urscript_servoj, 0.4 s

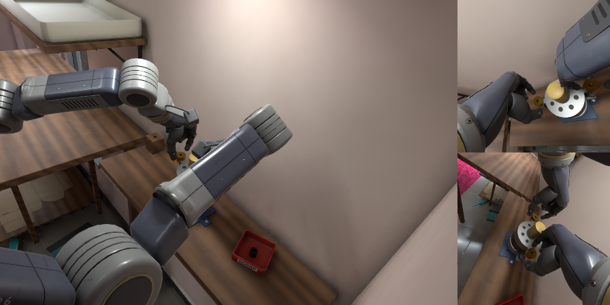R joints 7 58 -16 46 49 -88 -67, 628 -104 150, 0 1 -100, 26 96 1, 21, tips 15 21 124, 15 72 125, 6 43 75, -10 40 66, -21 39 60. L joints -2 55 -46 65 7 -85 56, 629 15 161, 1 0 -100, -97 -24 -1, 22, tips 15 -21 124, 15 -72 125, 7 -44 75, -10 -40 66, -21 -39 60. Torso joints 650. Base. Camera 268 -427 587, 63 51 -59, 70 -70 16
servoj([0.1226, 1.0103, -0.2761, 0.8040, 0.8465, -1.5417, -1.1648]) # right
rq_move(199) # right
set_thumb([0.015, 0.021, 0.124]) # right
set_index([0.015, 0.072, 0.125]) # right
set_middle([0.006, 0.043, 0.075]) # right
set_ring([-0.010, 0.040, 0.066]) # right
set_little([-0.021, 0.039, 0.060]) # right
servoj([-0.0388, 0.9670, -0.8096, 1.1430, 0.1151, -1.4899, 0.9752]) # left
rq_move(197) # left
set_thumb([0.015, -0.021, 0.124]) # left
set_index([0.015, -0.072, 0.125]) # left
set_middle([0.007, -0.044, 0.075]) # left
set_ring([-0.010, -0.040, 0.066]) # left
set_little([-0.021, -0.039, 0.060]) # left
set_torso([0.650])
set_base([0.000, 0.000, 0.0000])

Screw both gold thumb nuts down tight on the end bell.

servoj([0.1209, 1.0088, -0.2785, 0.8048, 0.8432, -1.5397, -1.1622]) # right
rq_move(197) # right
set_thumb([0.015, 0.022, 0.124]) # right
set_index([0.015, 0.073, 0.126]) # right
set_ring([-0.011, 0.040, 0.066]) # right
servoj([-0.0501, 0.9577, -0.8101, 1.1130, 0.1056, -1.4759, 0.9913]) # left
rq_move(196) # left
set_thumb([0.014, -0.022, 0.124]) # left
set_index([0.015, -0.073, 0.125]) # left
set_ring([-0.010, -0.040, 0.067]) # left
set_little([-0.021, -0.040, 0.059]) # left
set_base([0.000, 0.000, 0.0003])
